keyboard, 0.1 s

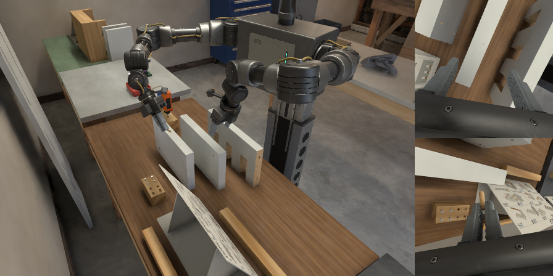R -178 663 983, 46 79 -41, 70 -61 -39, 6. L 44 656 967, -22 94 25, 74 -1 68, 74. Base. Camera 937, -1 59 81, 100 1 0

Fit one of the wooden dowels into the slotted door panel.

R> d4 w10 i3 e5 l3 x6
